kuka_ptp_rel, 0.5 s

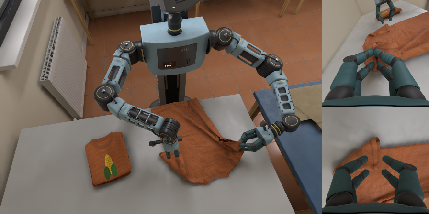R joints 89 29 -90 86 89 -89 -126, 516 -105 870, 0 0 -100, -100 -5 0, 30, tips 19 -23 131, 19 23 131, -19 23 131, -19 -23 131. L joints 56 56 -61 71 143 -69 -19, 561 219 901, 16 -92 -35, -95 -4 -32, 0, tips 19 2 131, 19 -9 132, -19 -8 133, -19 7 133. Torso joints 614. Base. Camera 829 -141 1753, -53 2 -84, 14 99 -6

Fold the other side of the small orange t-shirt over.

R: PTP_REL {A1 0.13, A2 0.13, A3 -2.38, A4 -0.05, A5 0.28, A6 2.30, A7 -0.14}
R: GRIP(29.9)
L: PTP_REL {A1 0.67, A2 0.14, A3 -1.35, A4 -0.16, A5 0.85, A6 0.28, A7 -0.59}
SET_torso({t1 1.5})
